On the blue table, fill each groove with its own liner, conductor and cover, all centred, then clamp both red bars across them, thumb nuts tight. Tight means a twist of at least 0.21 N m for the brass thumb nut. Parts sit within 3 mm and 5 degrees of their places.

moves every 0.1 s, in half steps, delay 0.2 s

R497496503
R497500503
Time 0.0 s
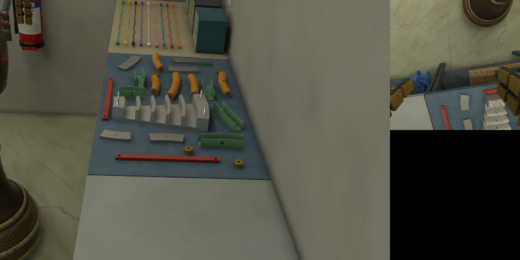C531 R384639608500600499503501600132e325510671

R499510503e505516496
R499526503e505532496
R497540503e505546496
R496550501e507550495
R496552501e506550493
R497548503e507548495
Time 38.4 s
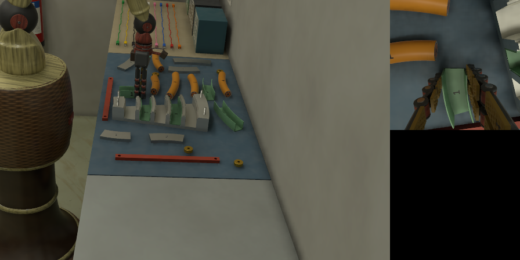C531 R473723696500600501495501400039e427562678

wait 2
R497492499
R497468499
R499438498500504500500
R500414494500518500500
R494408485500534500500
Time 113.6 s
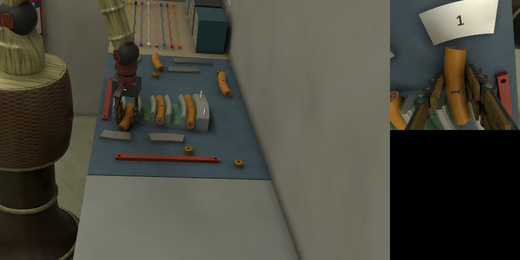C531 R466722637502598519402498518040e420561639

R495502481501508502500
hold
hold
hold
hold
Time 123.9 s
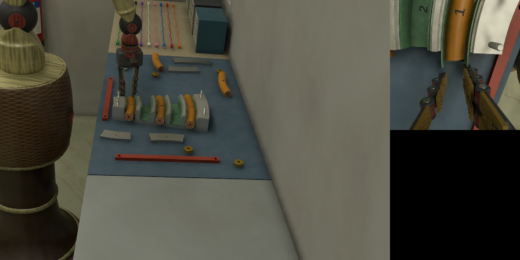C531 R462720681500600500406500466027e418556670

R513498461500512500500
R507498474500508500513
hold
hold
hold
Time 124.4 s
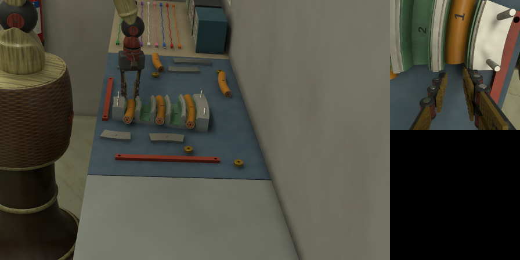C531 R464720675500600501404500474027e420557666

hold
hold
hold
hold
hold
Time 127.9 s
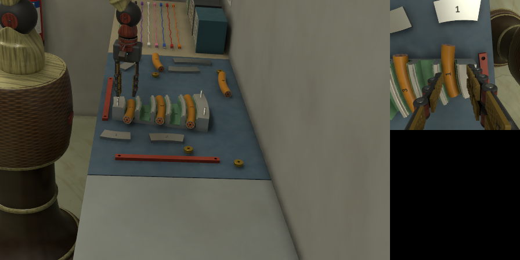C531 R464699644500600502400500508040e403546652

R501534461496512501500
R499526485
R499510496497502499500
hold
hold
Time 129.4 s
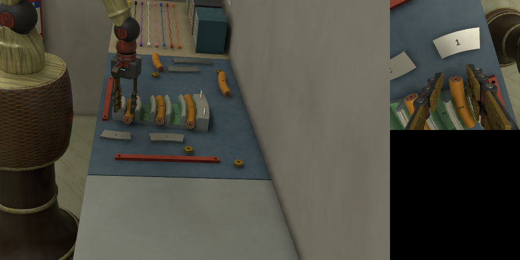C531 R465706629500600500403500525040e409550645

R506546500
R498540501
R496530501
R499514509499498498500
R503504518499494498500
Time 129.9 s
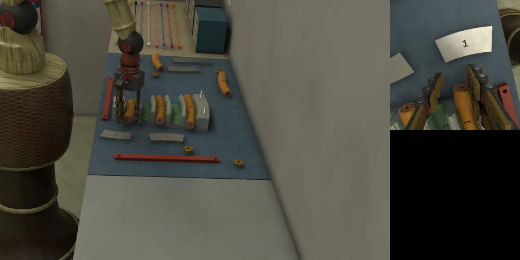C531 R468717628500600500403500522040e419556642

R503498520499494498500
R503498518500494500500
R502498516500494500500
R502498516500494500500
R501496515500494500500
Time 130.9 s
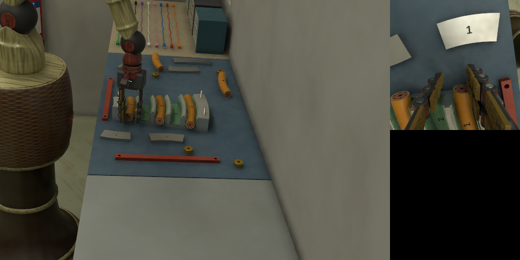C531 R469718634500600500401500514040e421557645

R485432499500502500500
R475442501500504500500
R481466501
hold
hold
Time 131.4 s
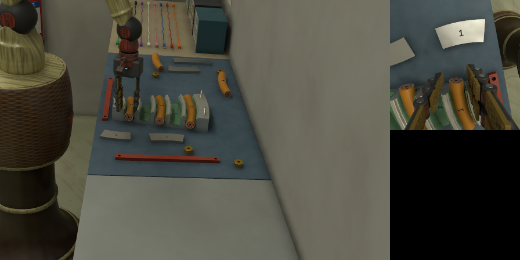C531 R466706634501600499401501516040e411550647

hold
hold
hold
R496496500
R494494500
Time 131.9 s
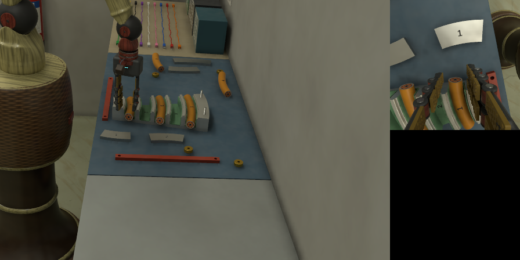C531 R466706634500600500401500516040e409550647

hold
hold
hold
R512514498
R523530498500498500500
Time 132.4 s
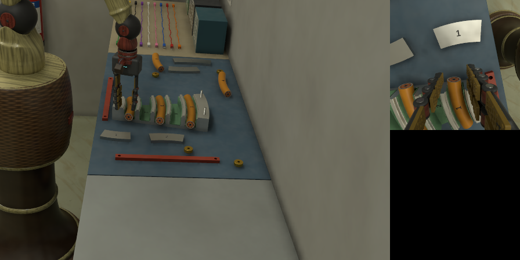C531 R465705634500600500401501516040e409549647

R520544497
R510548498500498500500
R499542498
R496532501
R498514505
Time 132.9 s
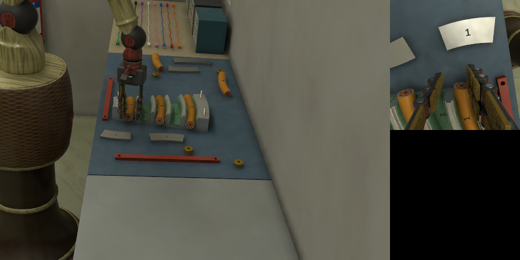C531 R469715633500600500401500515040e418555645

R497504510501498497500
R499498509
R499498503
R499498496
R497492491
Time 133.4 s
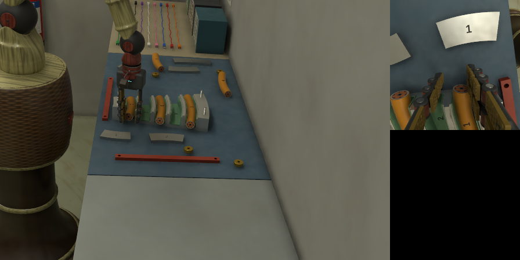C531 R469718635501600500401501514040e421557645

R495468491
R492442495500502500500
R485432499
R475444503501504502500
R482466503
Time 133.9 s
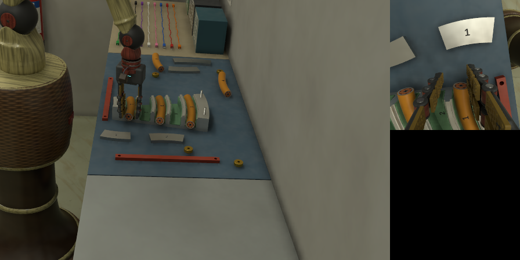C531 R468711633501600500401501515040e416554646

hold
hold
R499498498
hold
R496484508499504498507
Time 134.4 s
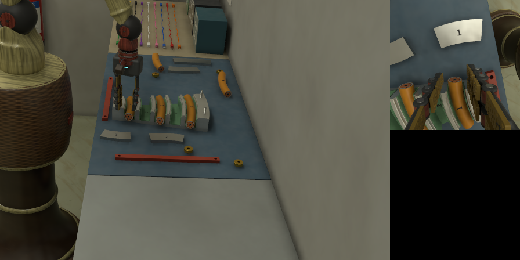C531 R466706634500600500401500516040e409550647

R499464522499510498500
R504456550500522500500
R508468585501538502500
R511486611501552502500
R512496619500558500500
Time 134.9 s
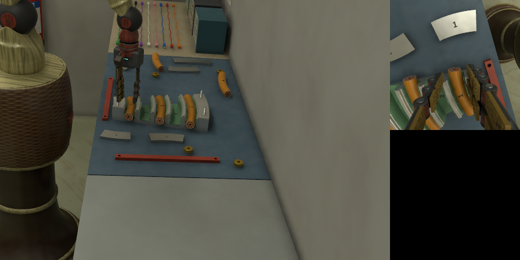C531 R466700641501600500404501527041e405547650

R510498620500562500500
R510498618503564501500
R510498618503568501500
R512498619502570499500
R510498620502572499500
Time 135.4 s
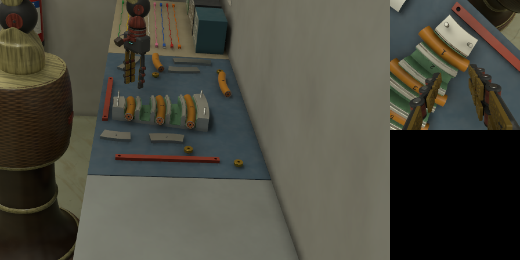C531 R469699671500600498430501572047e406547661

R512498619504572499500
R512498619504574500500
R512498617504576500500
R510498618502576499500
R510498618502574499500
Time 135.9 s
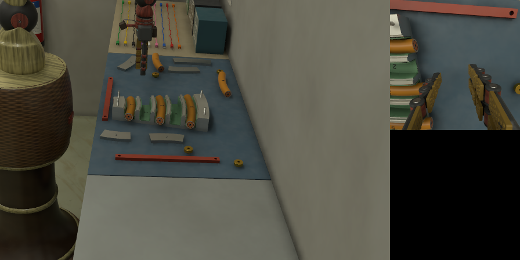C531 R473699704500600498493502600047e411550677

R512498619502574499500
R512498619504574499500
R512498619502572499500
R512498619502570499500
R512498619502568499500
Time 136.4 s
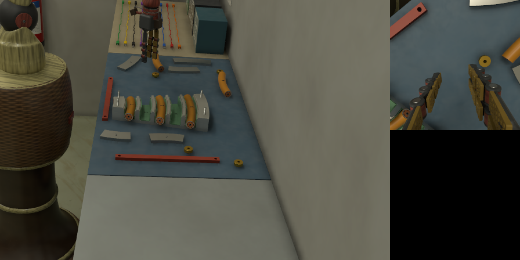C531 R476699732500600498549501587047e415555688

R510498618504566499500
R512500617504562499500
R512506617502558499500
R510522607502552499500
R508542591502544499500
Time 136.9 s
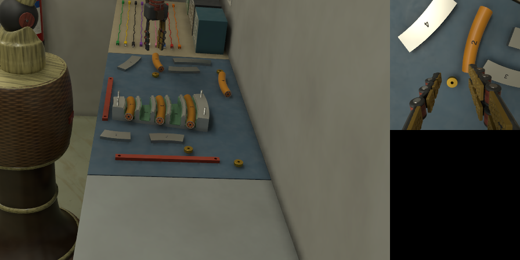C531 R480699765500600498591501542047e421566708

R505556560502530499500
R502556529
R500542506
R497518497504500499500
hold
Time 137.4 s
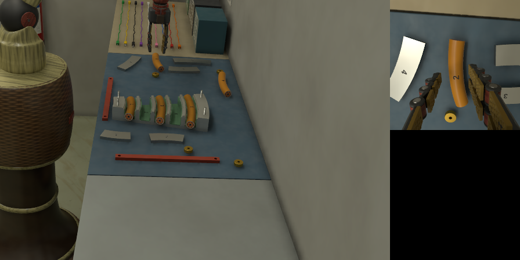C531 R482711779499600498598501520047e425576718

hold
hold
hold
R499498498
R501498497
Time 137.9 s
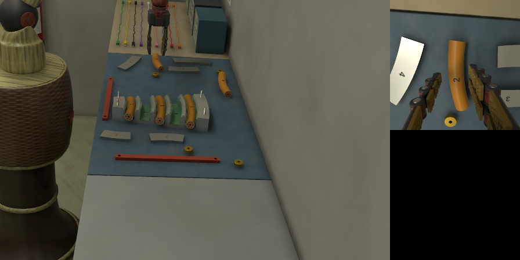C531 R482712779500600500598500520047e426578719

R500498496
hold
hold
hold
R499514496
R500532494
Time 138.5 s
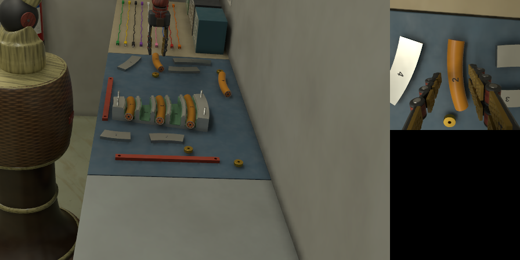C531 R482713779500600500598500520047e426578719

R500546494500498500500
R500542496
R497534497
R497520497502500499474
R497508499
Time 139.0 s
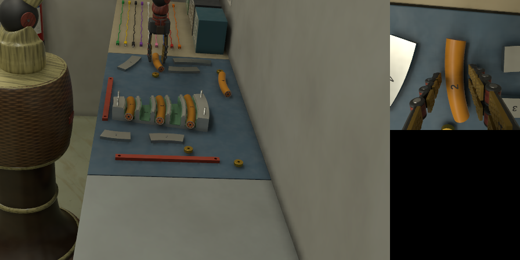C531 R483722778500600499598501521047e429583721

hold
hold
hold
hold
hold
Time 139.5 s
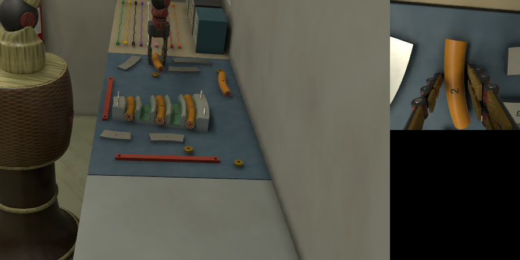C531 R483725778500600500598500521041e429584721

hold
hold
hold
R497490499
R497466499
R499434496500498500500
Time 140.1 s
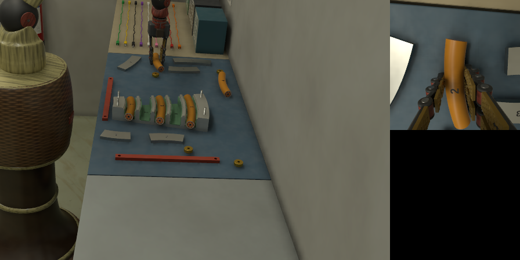C531 R483725778500600500598500521031e429584721

R501398491500484500500
R499384475500470500500
R498390448500456500500
R499414422500450500500
R497444401500446500500
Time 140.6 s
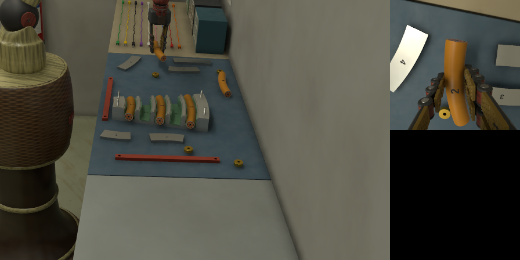C531 R482707775500600500594500534031e425575716

R498470392500444500500
R498484392497444499500
R498488396497444499500
R496492399497444499500
R495492400498442501500
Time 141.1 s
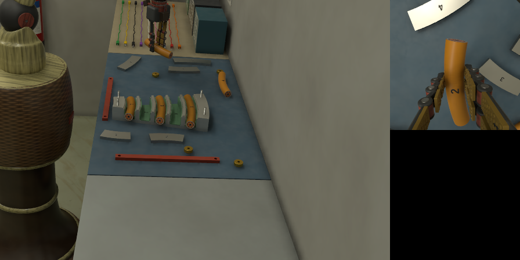C531 R482698748500600500563500578031e419560697

R495492401498442501500
R496492403500444500500
R499492404499444498500
R499492404499444498500
R497492405497444499500
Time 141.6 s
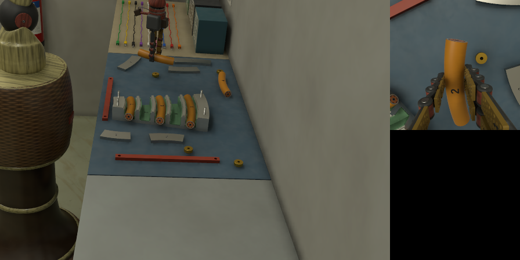C531 R482698723500600501517499598031e417555685

R497492405499444498500
R497490405499444498500
R497492405500444500500
R497492405498444501500
R496494403497442499500
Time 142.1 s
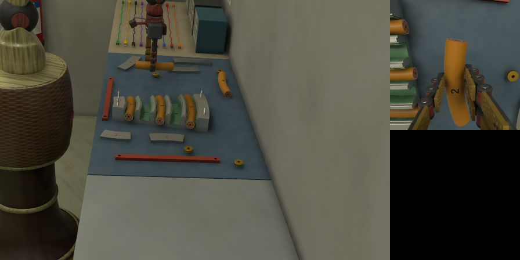C531 R481697702500600501473499596031e415552676

R497492401499442498500
R496492399499444498500
R498492396499444498500
R499492394499444498500
R497492390497444499500
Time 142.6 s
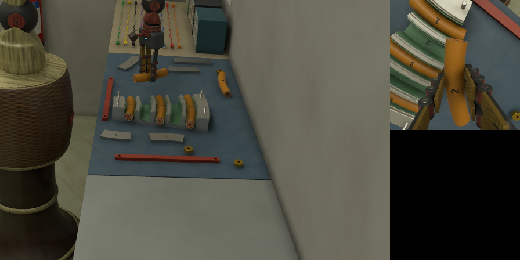C531 R481698677500600501430500571031e413550665

R498492386497446499500
R497496384497448499500
R498502386500452500500
R497516405500464500500
R499532428499480498500
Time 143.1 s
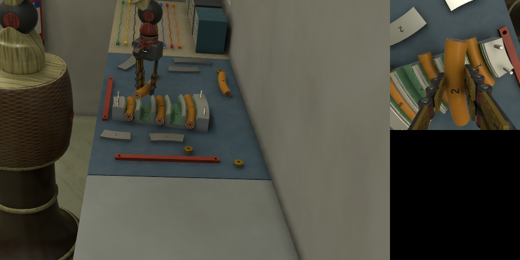C531 R481698649500600500405500530031e412549655

R497542463497492499500
R498536488
R498518501
Re522502496
hold
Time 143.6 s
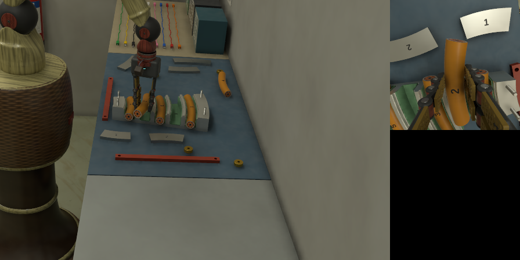C531 R481708636500600500401500517031e419554648

hold
hold
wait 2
R496494501
hold
hold
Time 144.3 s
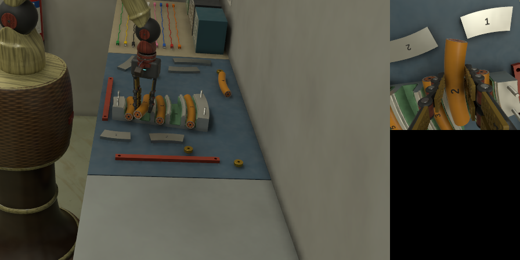C531 R481708636500600500401500517031e419554648

hold
R498504501
R498516501500498500500
R496530501
R499534503
R497536503
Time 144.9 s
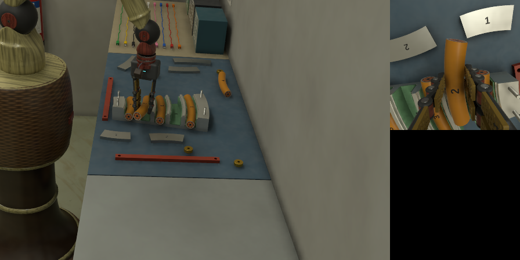C531 R480710637500600499401500517031e421555647

R499532503502498499500
R497520499510498498500
R497510497521500499500
R497504493525500497500
R498508494523500498510
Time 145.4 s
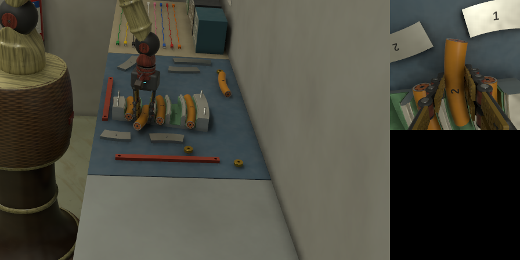C531 R481720637500600502401500515031e428561646

R499504496514500497509
R497502499
hold
hold
hold
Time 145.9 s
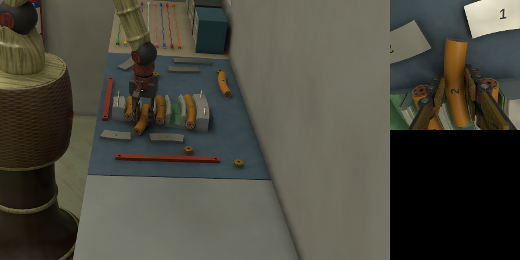C531 R480722636502598517401499515031e429564639

hold
hold
hold
hold
R497496497500502500500
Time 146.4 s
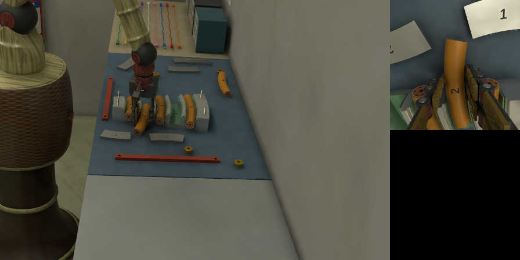C531 R480722636502599517401499515039e429564639

R494500479501508502500
R493504464501514502500
R494504468
hold
hold
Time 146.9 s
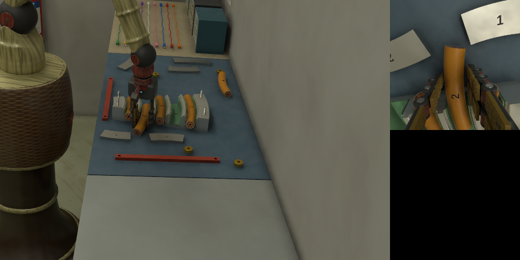C531 R480723633502599517402498520040e429564637

R497496503498500501480
hold
hold
hold
hold
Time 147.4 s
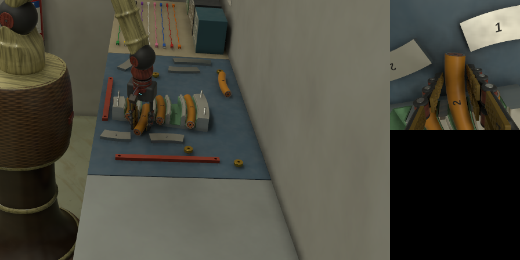C531 R480723631502599516402498522039e429564636

hold
R498494501
R499484503500500496500
R500472504
R500472511500498496500
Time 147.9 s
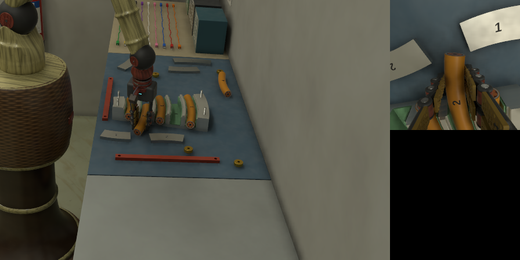C531 R479723631502599516402498522032e429564637

R501482515501496497500
R502488516502496499500
R504488516502494499500
R502490516504494499500
R500492517502494499500
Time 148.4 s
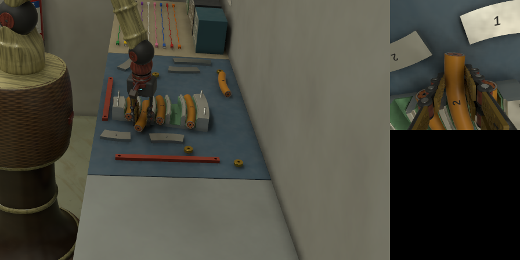C531 R480720634503599515402500519032e426562639

R500494511494498502500
R500498504484500504500
R501500502480500503500
R501504502478500504510
R499502503485500501508
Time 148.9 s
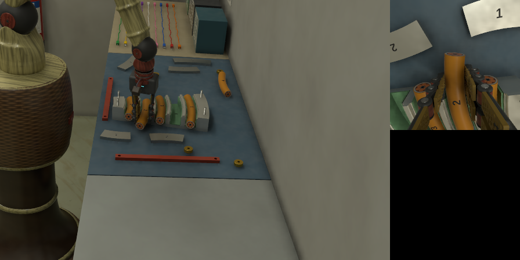C531 R481720637502599510401500516032e427561642

R499498503494500500500
hold
hold
R497498499
hold
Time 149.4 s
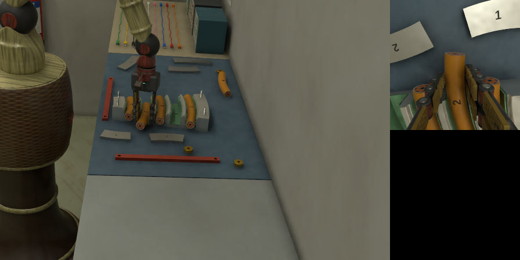C531 R481721637501600499401501516038e429561647

hold
hold
R489488466500512500500
R480480430500522500500
R475480409502520499500
R477490415502512499500
